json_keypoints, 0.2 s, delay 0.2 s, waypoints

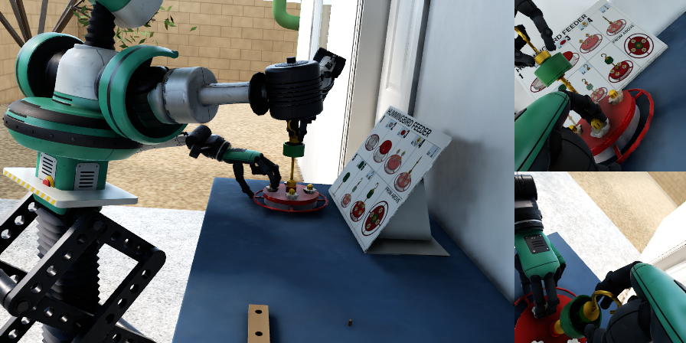R 479 -243 194, 0 2 -100, 48 88 2, 27, tips 15 26 124, 24 68 125, 6 68 125, -10 40 66, -21 39 60. L 428 -179 39, 25 -45 -86, -41 75 -52, 57, tips 16 -13 124, 24 -84 125, 7 -88 125, -10 -43 56, -22 -42 51. Base. Camera -546 -1076 463, 70 66 -27, 70 -71 7
{"right": {"points": [479.1, -245.8, 313.9, 468.0, -263.9, 193.5, 490.5, -222.8, 194.3], "thumb": [14.6, 26.2, 124.4], "index": [23.9, 68.1, 125.1], "middle": [6.0, 68.0, 125.1], "ring": [-9.6, 40.2, 66.0], "little": [-21.3, 39.3, 59.7]}, "left": {"points": [397.5, -124.5, 141.5, 412.1, -149.5, 18.7, 444.0, -207.6, 58.8], "thumb": [15.9, -13.3, 124.4], "index": [23.8, -83.9, 125.4], "middle": [6.9, -87.6, 125.4], "ring": [-10.0, -43.3, 55.8], "little": [-21.8, -41.5, 50.8]}, "base": [0.0, 0.0, 0.000]}

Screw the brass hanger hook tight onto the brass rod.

{"right": {"points": [483.2, -243.4, 312.8, 489.9, -261.8, 192.1, 470.2, -219.5, 193.6], "thumb": [14.3, 24.9, 124.2], "index": [23.9, 67.0, 125.1], "middle": [6.3, 68.1, 125.3], "ring": [-9.7, 40.3, 65.8], "little": [-21.2, 39.3, 59.8]}, "left": {"points": [399.9, -124.9, 134.3, 416.2, -154.8, 15.0, 442.9, -201.5, 46.8], "thumb": [18.8, -28.8, 122.5], "index": [20.7, -70.2, 124.3], "middle": [8.1, -75.0, 123.5], "ring": [-10.4, -42.9, 55.8], "little": [-21.4, -41.4, 50.9]}}
